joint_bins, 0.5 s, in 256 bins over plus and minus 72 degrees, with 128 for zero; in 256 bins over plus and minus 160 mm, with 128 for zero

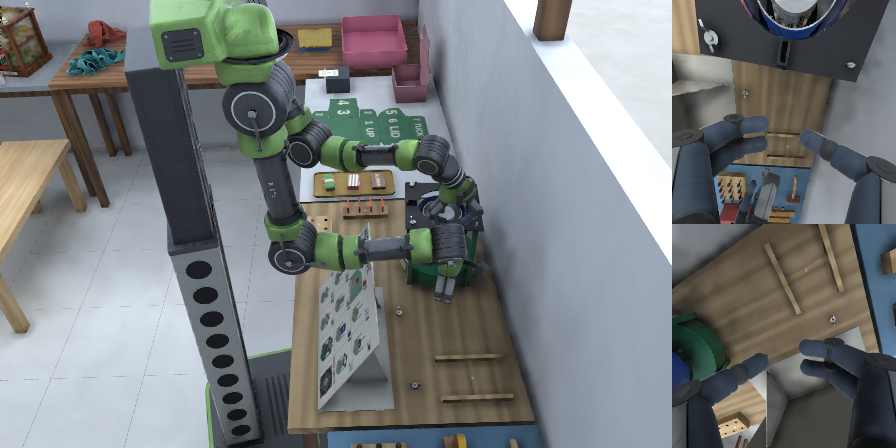R joints 20 -1 102 38 -89 109, 472 -285 231, 0 0 -100, -57 -82 0, 30, tips 0 -24 130, 12 23 131, -12 23 131. L joints -41 23 83 -18 -70 -152, 542 -131 303, 0 0 -100, 97 -23 0, 30, tips 0 24 130, 12 -23 131, -12 -23 130. Torso joints 837. Base. Camera 8 -1214 1327, 15 74 -65, 97 -23 -4

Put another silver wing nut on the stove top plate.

128 127 129 128 128 128 61 128 128 128 128 128 128 128 128 128 128 127 130 128 127 128 61 128 128 128 128 128 128 128 128 128 128 129 127 128
